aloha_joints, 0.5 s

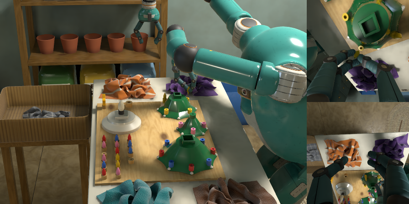R joints 117 105 -76 100 107 -98 -157, 462 -443 964, 0 0 -100, -100 -1 0, 47, tips 0 -32 145, 12 32 147, -12 31 147. L joints 130 6 -81 74 -67 86 62, 322 -203 848, -24 4 -97, 81 -53 -23, 0, tips 0 7 144, 12 -13 147, -12 0 143. Torso joints 359. Base. Camera 631 1543 1714, -9 -88 -47, -100 9 1
[2.268, 0.102, -1.406, 1.295, -1.174, 1.499, 1.078, 0.00, 0.000, 0.007, 0.144, 0.012, -0.013, 0.147, -0.012, 0.000, 0.143, 2.045, 1.826, -1.320, 1.737, 1.860, -1.711, -2.744, 0.37, 0.000, -0.032, 0.145, 0.012, 0.032, 0.147, -0.012, 0.031, 0.147, 0.359, 0.000, 0.000, 0.000]

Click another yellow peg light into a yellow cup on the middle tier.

[2.254, 0.084, -1.410, 1.250, -1.165, 1.515, 1.049, 0.00, 0.000, -0.007, 0.137, 0.012, 0.009, 0.136, -0.012, 0.007, 0.140, 2.045, 1.826, -1.320, 1.736, 1.860, -1.711, -2.745, 0.37, 0.000, -0.032, 0.145, 0.012, 0.032, 0.147, -0.012, 0.031, 0.146, 0.359, 0.000, 0.000, 0.000]
